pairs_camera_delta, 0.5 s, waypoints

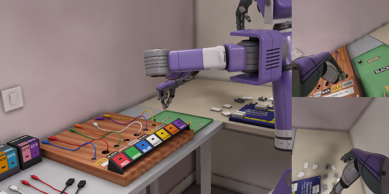R 528 -390 1909, 14 97 -19, -19 22 96, 96, tips 15 -12 123, 21 106 124, 4 106 125, -13 107 122. L 89 33 1598, -5 94 33, 90 18 -39, 0, tips 15 -41 124, 16 -54 125, 7 -44 67, -10 -41 60. Base. Camera 645, -5 -96 -29

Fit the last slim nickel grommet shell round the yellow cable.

R: position x=+0 y=-1 z=+0 rotation rx=+0.1 ry=+0.0 rz=+0.0 thumb thumb_x=+0 thumb_y=+0 thumb_z=+0 | L: position x=-33 y=+9 z=-25 rotation rx=+1.1 ry=-2.5 rz=+1.8 thumb thumb_x=+1 thumb_y=-5 thumb_z=-1 index index_x=+1 index_y=+5 index_z=-2 middle middle_x=+0 middle_y=+0 middle_z=+0 ring ring_x=+0 ring_y=+0 ring_z=+0 | base forward=+0 left=+0 turn_left=+0.0
